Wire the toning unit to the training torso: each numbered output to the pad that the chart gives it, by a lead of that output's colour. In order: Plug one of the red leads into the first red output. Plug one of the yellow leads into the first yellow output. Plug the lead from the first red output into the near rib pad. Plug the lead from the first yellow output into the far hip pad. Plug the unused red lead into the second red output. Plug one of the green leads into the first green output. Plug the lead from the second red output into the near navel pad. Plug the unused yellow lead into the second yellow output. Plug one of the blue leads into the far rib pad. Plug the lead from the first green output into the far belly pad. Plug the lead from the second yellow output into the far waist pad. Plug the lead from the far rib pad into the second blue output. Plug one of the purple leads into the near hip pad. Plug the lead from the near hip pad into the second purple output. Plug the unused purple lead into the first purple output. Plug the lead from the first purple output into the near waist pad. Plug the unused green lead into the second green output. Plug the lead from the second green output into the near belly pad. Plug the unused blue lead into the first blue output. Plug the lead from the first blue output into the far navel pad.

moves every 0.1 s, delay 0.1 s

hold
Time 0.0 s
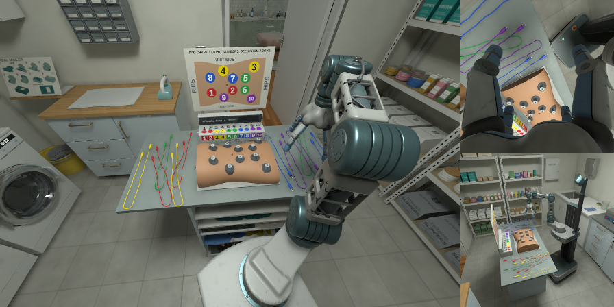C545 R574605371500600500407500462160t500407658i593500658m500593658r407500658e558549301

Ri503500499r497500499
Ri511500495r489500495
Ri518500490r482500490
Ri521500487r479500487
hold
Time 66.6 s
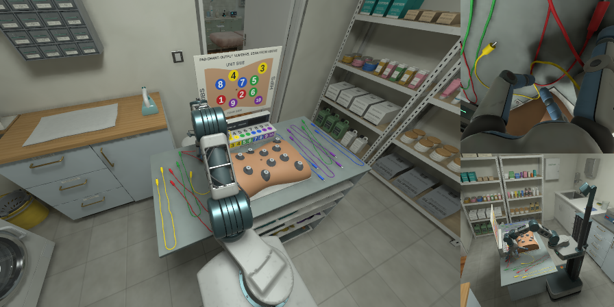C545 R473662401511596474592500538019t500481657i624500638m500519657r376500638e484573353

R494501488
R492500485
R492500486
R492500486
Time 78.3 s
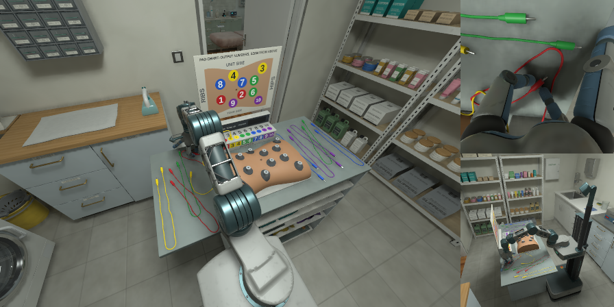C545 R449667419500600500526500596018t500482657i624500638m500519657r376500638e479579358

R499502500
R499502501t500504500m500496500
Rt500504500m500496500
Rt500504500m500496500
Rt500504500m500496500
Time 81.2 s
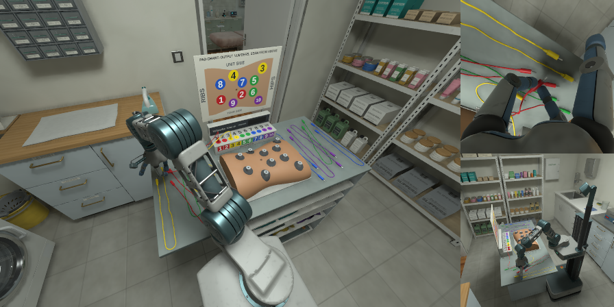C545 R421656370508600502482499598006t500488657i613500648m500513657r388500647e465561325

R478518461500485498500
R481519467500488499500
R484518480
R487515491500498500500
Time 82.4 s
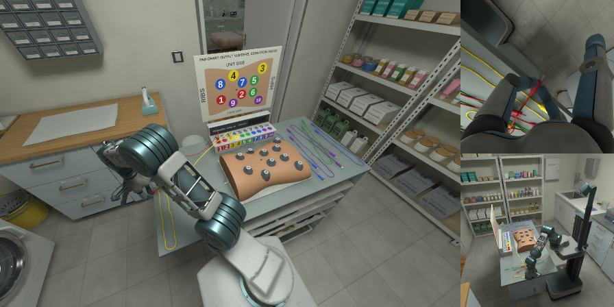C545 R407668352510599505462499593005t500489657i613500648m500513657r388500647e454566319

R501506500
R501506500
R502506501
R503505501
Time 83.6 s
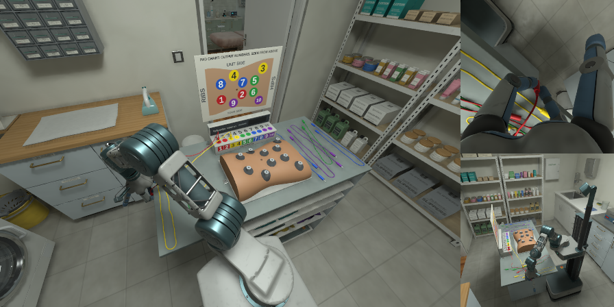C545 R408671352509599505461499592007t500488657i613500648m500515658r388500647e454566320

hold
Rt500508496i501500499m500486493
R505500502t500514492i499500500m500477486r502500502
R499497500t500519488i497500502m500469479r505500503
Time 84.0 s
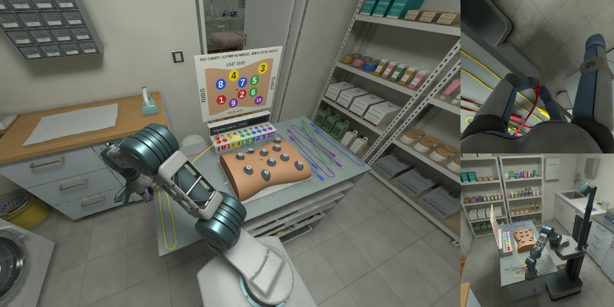C545 R408671352509600505461499592006t500488657i613500647m500514658r388500647e454566320

R494490498499501500500i493500505r507500504
R493475498498501504500i493500505r507500504
R499463499497502508500t500513493i493500504m500477486r507500504
R522462502498513507500t500508496i497500502m500485492r506500503
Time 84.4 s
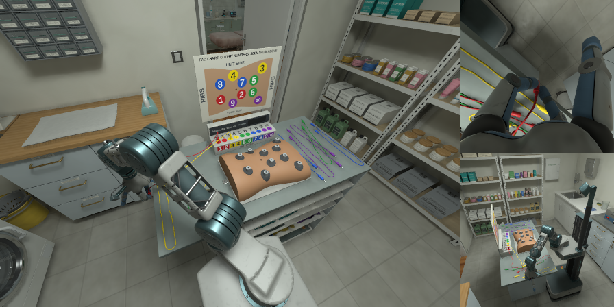C545 R405664352505600503463500593004t500490656i606500652m500513658r395500652e459562319

R543467507499526504500t500509496i498500501m500483491r506500503
R555473509499534502500t500511494i498500501m500480489
R560477510499537500500t500514493i499500500m500477487r503500502
R562478511499538499500t500515491i498500501m500475485
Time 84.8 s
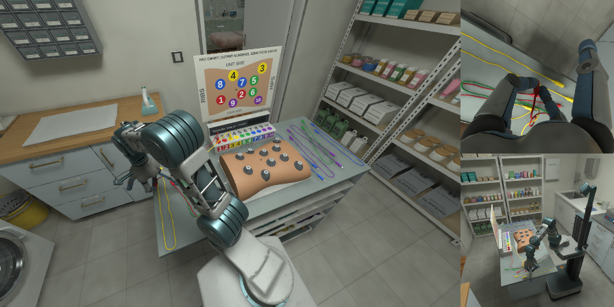C545 R423650354499600501501499600005t500489657i603500654m500513658r401500655e478552314

R563478511499538499500t500517489i497500501m500472482
R563479511500538499500t500519488m500470480
R563479511500538499500t500518489i497500501
R562479511499538499500i497500501
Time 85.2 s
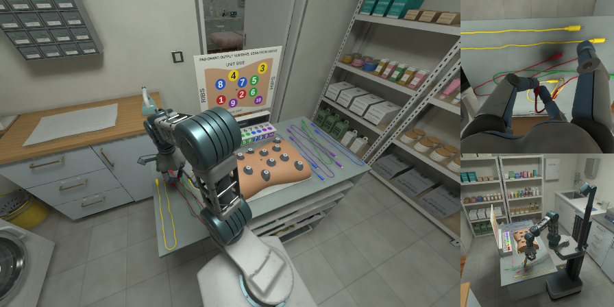C545 R450641359499600501554500584004t500490656i600500655m500513658r403500656e495549306

R562478511499538499500
R563478511499538499500
R563478510500538499500
R562479511500538499500
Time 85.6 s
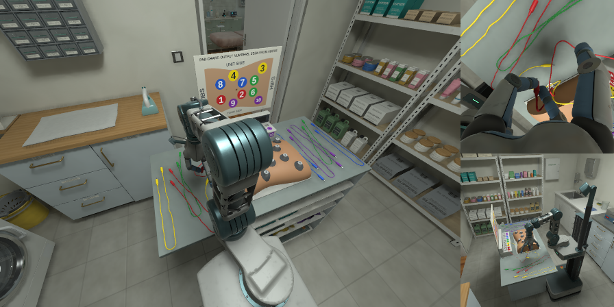C545 R476632363499600500590501543004t500490656i597500656m500513658r403500656e505549298

R562480511499538499500
R562486511499538499500
R562493511499537499500
R559500510498535498500
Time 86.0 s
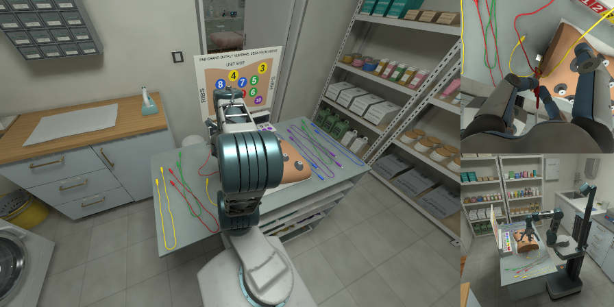C545 R502625368499600500599501489004t500490656i597500656m500513658r403500656e507550297

R552506510496531498500
R531514507493520498500
R512518503491507499500t500516491m500473483
R501512501494501499500t500517490m500471481
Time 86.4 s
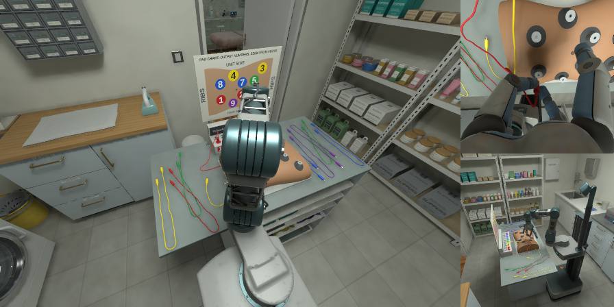C545 R520629371500600492588496453004t500490656i597500656m500513658r403500656e509549308

R499504500t500512493i499500501m500478487r501500500
Rt500508496m500485492
hold
hold
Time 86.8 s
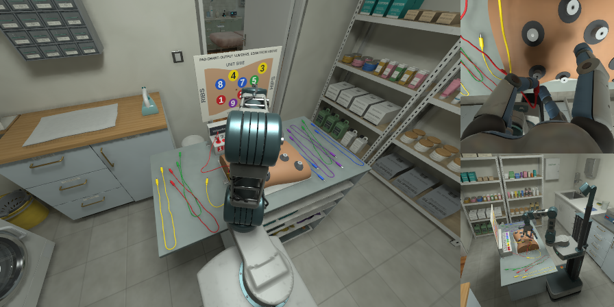C545 R520631371501599489588494453005t500489657i597500656m500513658r404500656e510549309

Ri501500500
hold
R500502500
R501504499501500501500
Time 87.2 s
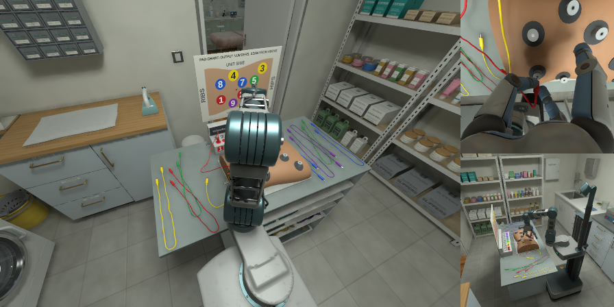C545 R520631371501599489588494453005t500489657i597500656m500513658r404500656e510549309

R501505499i501500499r499500500
R501504500501500501500
R500504501
R500503500i499500500
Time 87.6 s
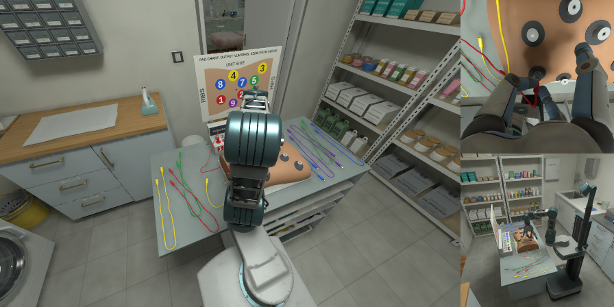C545 R520633371499599490589496454005t500489657i598500656m500513658r403500656e510549309

R500502499
R500501500
hold
hold
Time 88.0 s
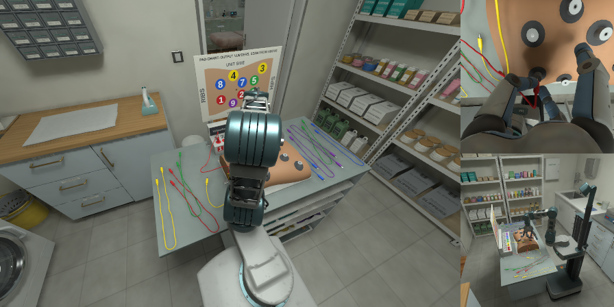C545 R520633371499599490588496454005t500489657i597500656m500513658r403500656e510549309

hold
hold
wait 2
R499503499t500511494m500483490
R499505499501500500500m500482490
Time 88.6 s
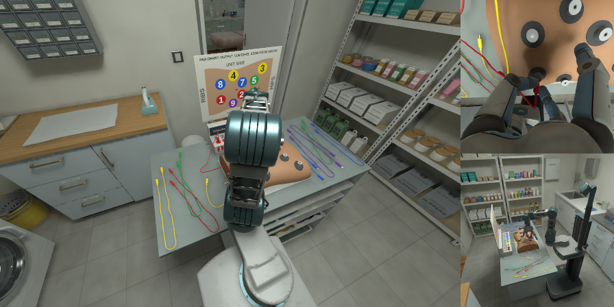C545 R520633371499599490588496454005t500489657i597500656m500513658r403500656e510549309

R499506499
R499506499t500514492m500479487
R500507499t500516491m500475485
R500508499t500518489m500472482
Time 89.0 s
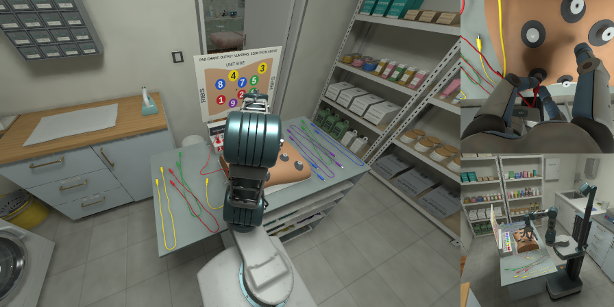C545 R520635370499600491588496453004t500489657i597500656m500513657r403500656e509549309

R500508499t500520487m500469479
R499510499t500522485m500466476
R499511499t500522485m500465474
R499511498
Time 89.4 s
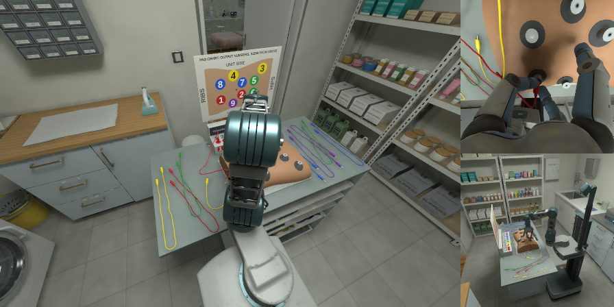C545 R520637371499600491588496453003t500490656i597500656m500513657r403500656e509549309

Rt500522486
R499508498
R499505498
R499501498
R499499498
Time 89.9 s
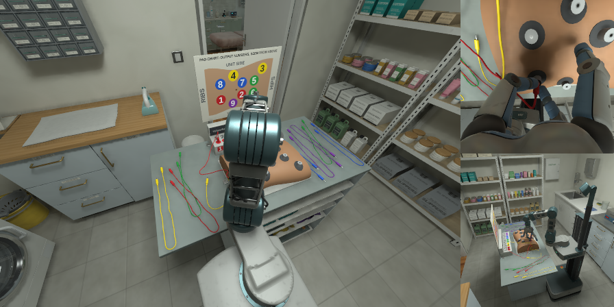C545 R520637371499600491588496453003t500490656i597500656m500512657r403500656e509549309

R499498498
hold
hold
R500500499500500500500
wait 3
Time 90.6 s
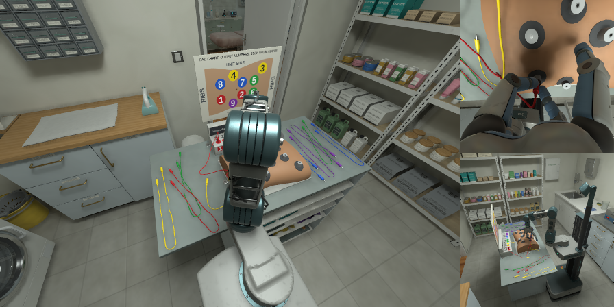C545 R520637371499600491588496453004t500489656i597500656m500513657r403500656e509549309

R500500500
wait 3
Rt500516490m500474483
Rt500505498m500492496
Rt500499500m500501500
Rt500497500m500503500
Rt500495499m500504499
hold
Rt500498500i502500499r498500499
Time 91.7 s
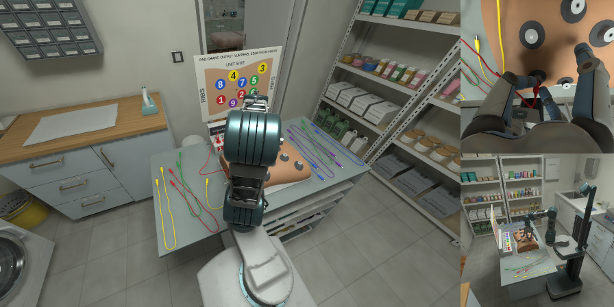C545 R520637371499600491588496453013t500484656i597500656m500517657r403500656e510549309

Rt500498501i513500493m500502500r486500492
R500496500t500498501i518500490r482500489
R499480499t500498501i515500491m500501501r483500489
R496466498t500498501i514500490r487500490
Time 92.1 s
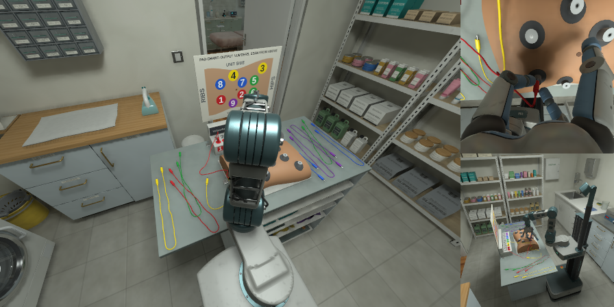C545 R520633371499600491588496453017t500482657i612500648m500519657r387500647e509549308

R488462496501500500500i511500491r490500492
R477469495502498500500
R459488492504492500500r496500497
R444508489505484500500i502500498
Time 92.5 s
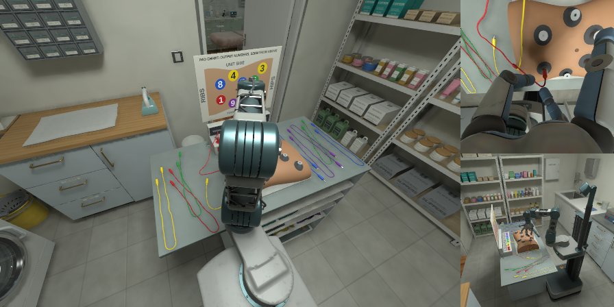C545 R510622368500600495591498458019t500481657i623500639m500519658r377500639e506549300

R438521487505475500500r499500499
R440527488504470501500
R444530489501474501500
R448531490500482501500
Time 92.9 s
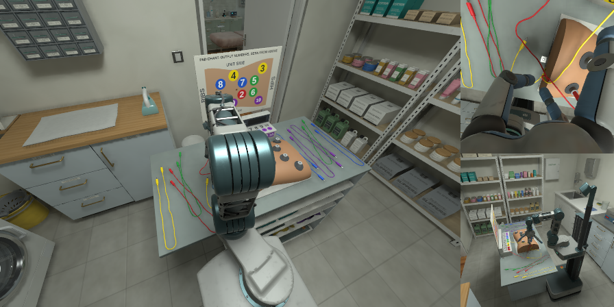C545 R485632364501600500600499494019t500481657i624500638m500519658r376500638e502549296

R458526492500491501500
R471518494
R486509498
R496503500
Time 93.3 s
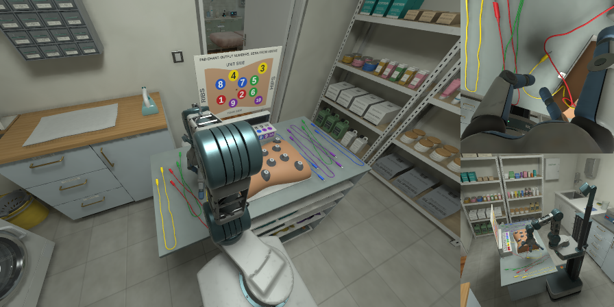C545 R471640361501600500600499502019t500481657i624500638m500519658r376500638e498549299

hold
hold
hold
R500502500
R500514500
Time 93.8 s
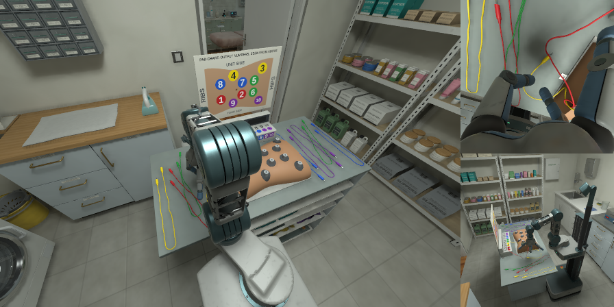C545 R471641361500600500600500502019t500481657i624500638m500519658r376500638e498549299

R500527499
R500536499500501500500
R500538499
R500535500
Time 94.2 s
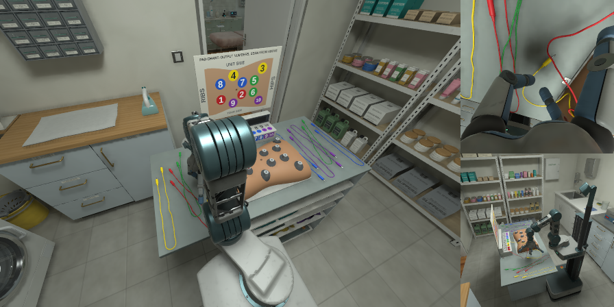C545 R471653361500600500600500501019t500481657i624500638m500519658r376500638e494549306

R500529503
R501518511
R501508517
R500503520
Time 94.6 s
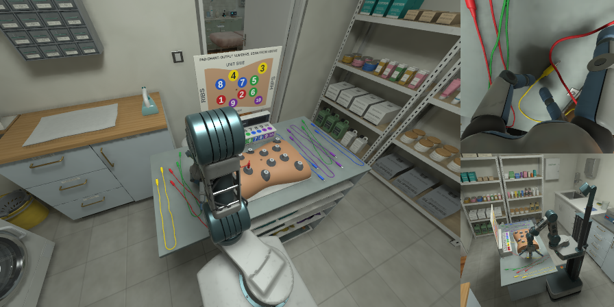C545 R471663364500600500600500501019t500481657i624500638m500519658r376500638e492550315

R500503518
R500508512
R500513505
R500509501
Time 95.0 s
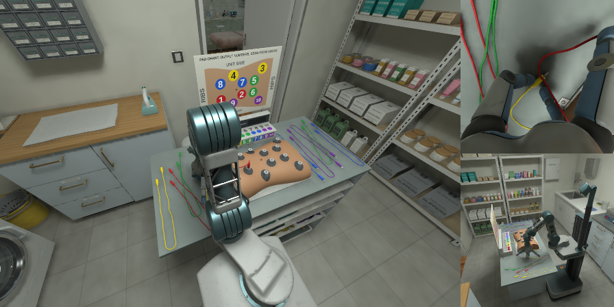C545 R471666370500600500600500501019t500481657i624500638m500519658r376500638e490552322

R500503500
hold
Rm500501500
Rt500505500m500495500
R500502501
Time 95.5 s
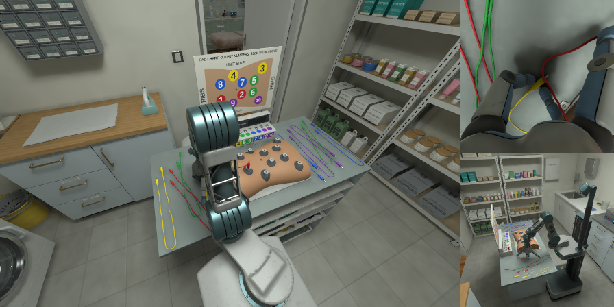C545 R471667370500600500600500501017t500482657i624500638m500518657r376500638e490552322

R500502503t500505500
Rt500505500m500495500
Rt500504500m500496500
Rt500502499i499500501m500496498r501500501
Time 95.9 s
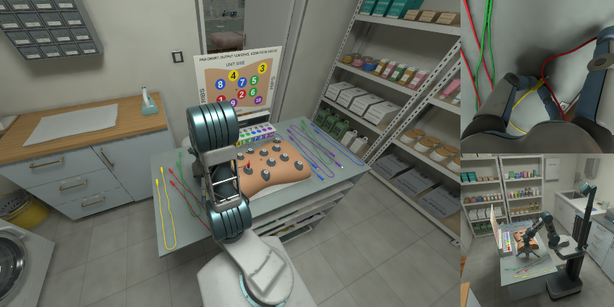C545 R471667371500600500600500501007t500487658i624500638m500513658r376500638e490552323

Rt500504498i496500504m500494497r503500503
Ri495500505r505500504
Ri493500506r505500504
Ri496500503r505500504
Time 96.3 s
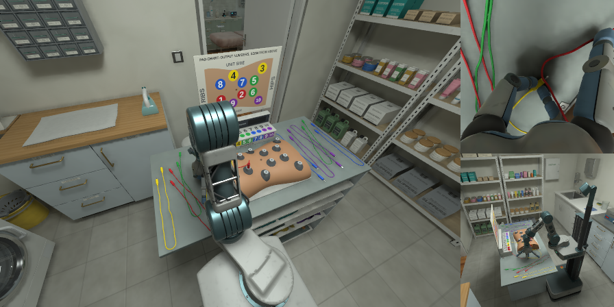C545 R471667371500600500600500501006t500488657i619500643m500513657r380500642e490552323

Rr507500505
Ri497500502r507500505
Ri495500504
R500499500
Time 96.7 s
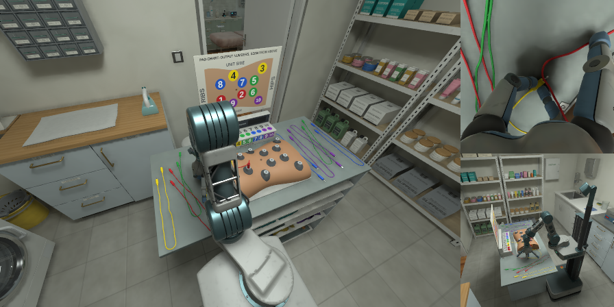C545 R471667371500600500600500501006t500488657i615500646m500513657r387500647e490552323

R500495499
R498493492i499500500
R497493483i501500499
R495494479i500500499
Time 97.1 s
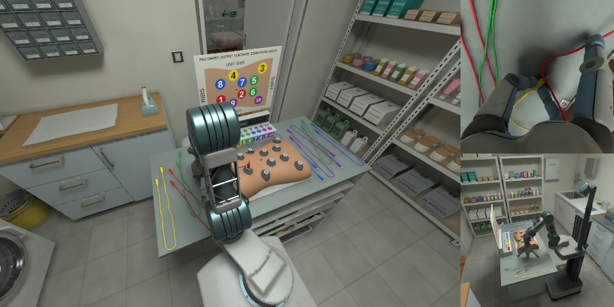C545 R470665367500600500600500501006t500488657i612500647m500513657r388500648e491551318

R495493479i499500501
R495484484500499500500
R494474489500496500500
R486479488499484500500
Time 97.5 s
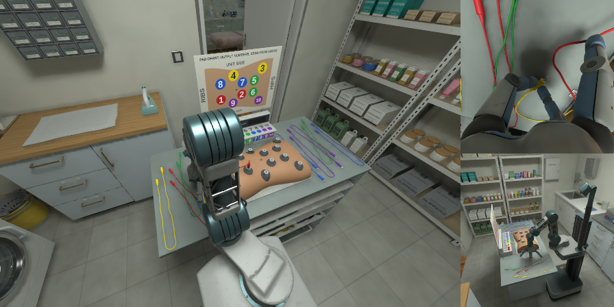C545 R468658360500600501600500504006t500488657i612500648m500513657r388500648e493549308

R474493485498471499500
R467502483497463499500
R466504482497461499500i501500499
R467505481498462499500
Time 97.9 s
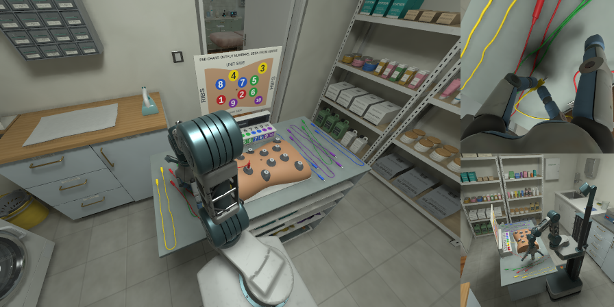C545 R456657353502600498586500551006t500488657i612500648m500513657r388500648e489549307

R467505481499462499500
R466505482499462499500i499500500
R466504482498461499500
R467505481499461498500
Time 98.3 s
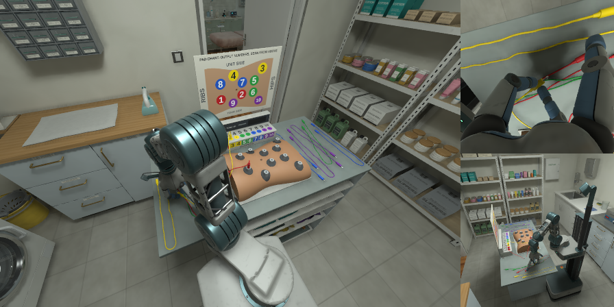C545 R441659345505600497544500590006t500488657i611500648m500513657r388500648e481551309

R467505481499462498500
R467504481500462499500
R467505482500463499500
R471507483500467499500
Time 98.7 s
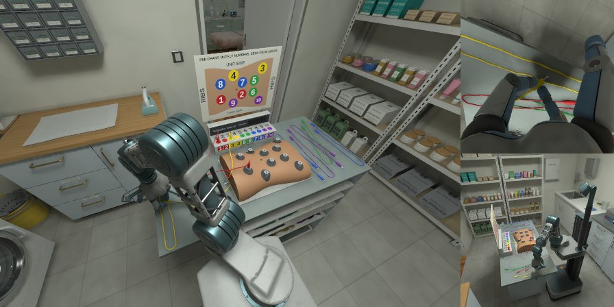C545 R427661337509600501489500599006t500488657i611500648m500513657r388500648e471553308

R475509486500472499500
R481512491500483499500
R486514494
R490511495
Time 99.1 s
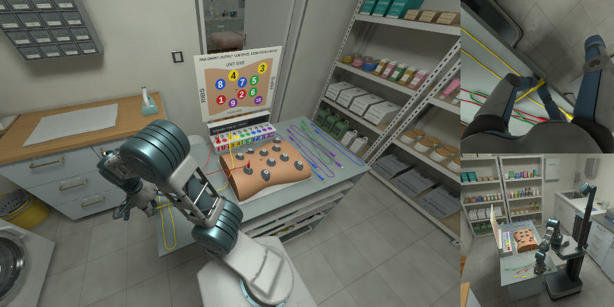C545 R418666333510599503462501593006t500488657i611500648m500513657r388500648e463556307

R493505497
R496502498
R496502499
R497503499
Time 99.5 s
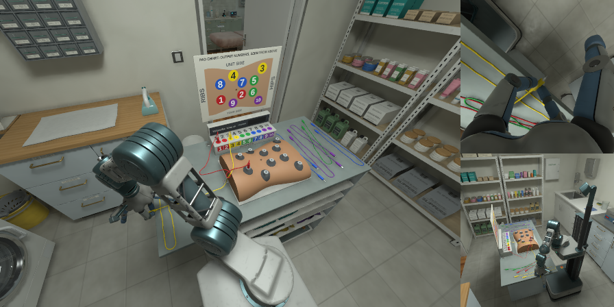C545 R416668332510599503463500593006t500488657i611500648m500513657r388500648e461557307

R499503500
R501504500
R501504500
R501505500
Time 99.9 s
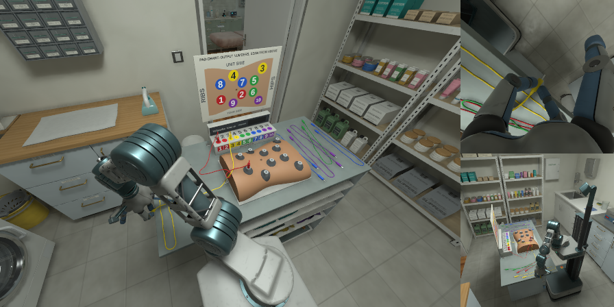C545 R415669331510599504462500593005t500488657i611500648m500513657r388500648e460558307

R501506500
R502506501
R503505501
R506503502
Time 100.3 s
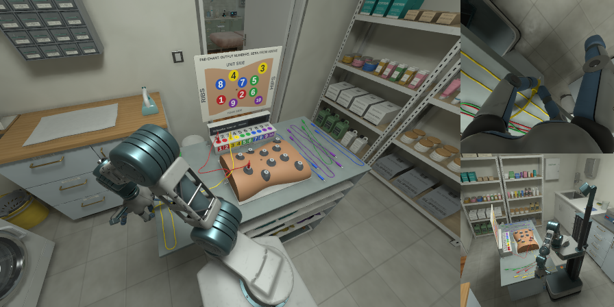C545 R415671331510599503462500593005t500488657i611500648m500513657r388500648e459558308

R508501504
R508500504
hold
hold
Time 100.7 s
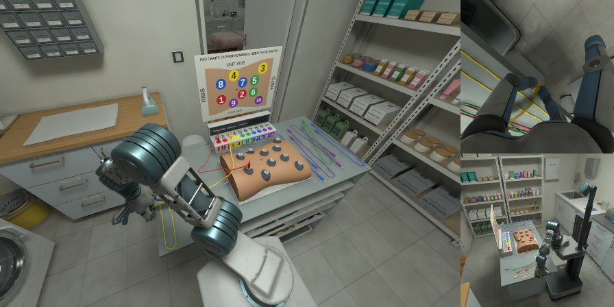C545 R416671332509600503462500592007t500488658i611500648m500514658r388500648e460558308

hold
R505500502t500508496i501500500m500487494
R499496500500501500500t500515492i499500501m500477487r502500502
R494489498500501501500t500516491i496500503m500475485r505500503
R494474498499501505500t500516490i494500504r506500504
R500461501497502508500t500514492i493500504m500478487r506500503
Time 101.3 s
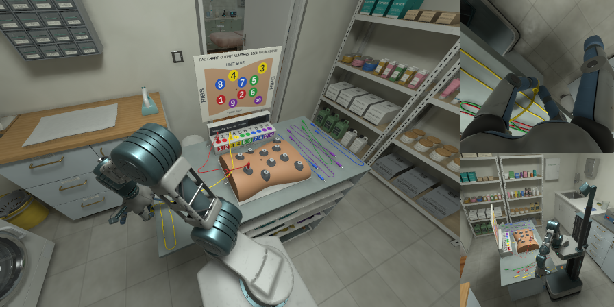C545 R414666331506600503463500593004t500489657i608500650m500512657r392500650e463556307

R521461514497512507500t500512493i493500504m500481489r507500504
R541468526498523503500t500513493i494500503m500478487r507500504
R551474532499529501500t500515491i494500503m500475485r506500503
R554476533500531500500t500517489m500473482r504500502
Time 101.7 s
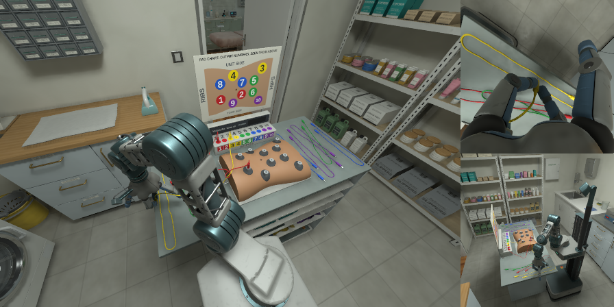C545 R428651340499600500490500600004t500489657i601500654m500512657r400500655e481550306

R555477534500532499500t500519488m500470480
R555478535499532499500i498500501
R555479535499531499500
R555478535500531499500r501500500
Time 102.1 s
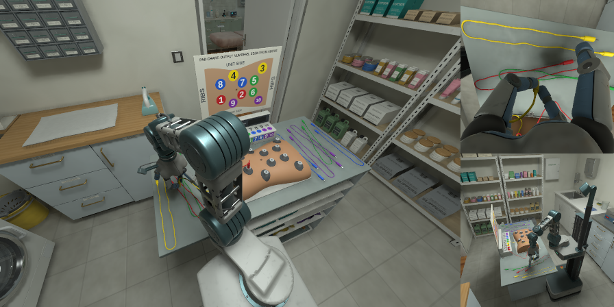C545 R451642354499600500536501593004t500489656i598500655m500512657r402500656e496549304

R554478534500531499500
R554478534500531499500
R554478535500531499500
R554477535500531499500e513500511
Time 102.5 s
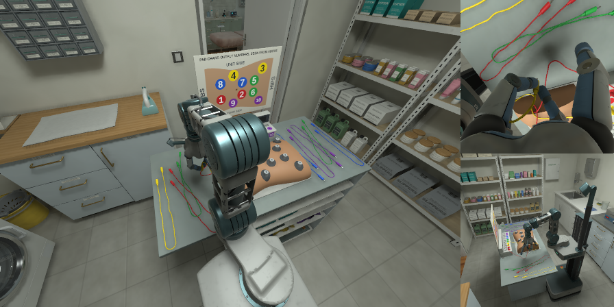C545 R475632369499600500575501567004t500489656i598500656m500512657r403500656e503549305

R554479534500532499500e513500516
R555482534500532499500
R556486535500532500500
R556489536500532500500
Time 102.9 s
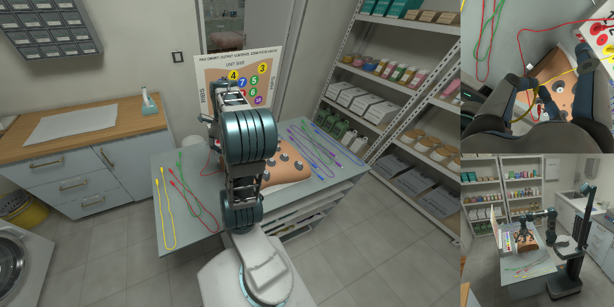C545 R498624384499600500597501525004t500489656i598500656m500512657r403500656e508549313

R557493536500531499500
R557496536500530499500
R557501536501525499500
R557505536501519500500
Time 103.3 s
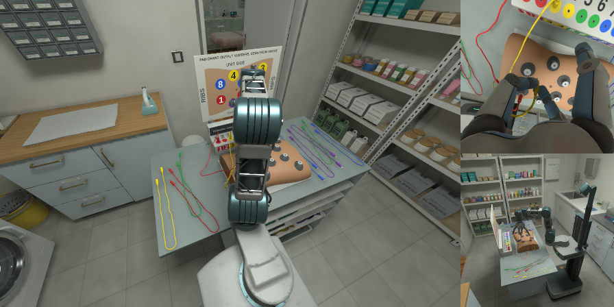C545 R523622400500600500598500481004t500489656i598500656m500512657r403500656e516551328

R556509536501512500500
R556512535501507499500
R556514535
R554514535
